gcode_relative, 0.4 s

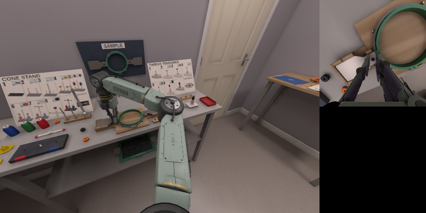R 698 343 38, 0 0 -100, 1 -100 0, 16. Base. Camera 243 10 481, 80 9 -59, 11 -99 0

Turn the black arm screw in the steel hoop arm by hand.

G91 G1 X3.1 Y-4.6 Z0.0 A0.0 B0.0 C48.6 S16.1
